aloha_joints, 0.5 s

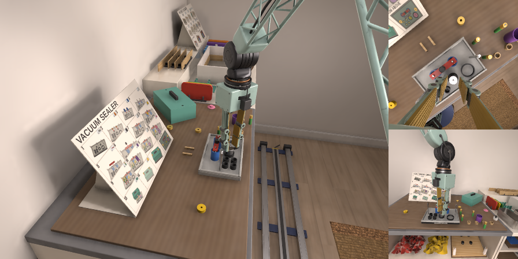R joints 57 32 109 0 39 -13, 419 -597 89, -1 0 -100, -69 -72 0, 39. Torso joints 69. Base. Camera 387 225 674, 17 -82 -55, -97 -22 2
[0.991, 0.558, 1.901, -0.006, 0.686, -0.220, 0.22, 0.069, 0.000, 0.000, 0.000]

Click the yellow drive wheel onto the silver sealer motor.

[0.944, 0.436, 1.911, -0.006, 0.800, -0.173, 0.25, 0.069, 0.000, 0.000, 0.000]
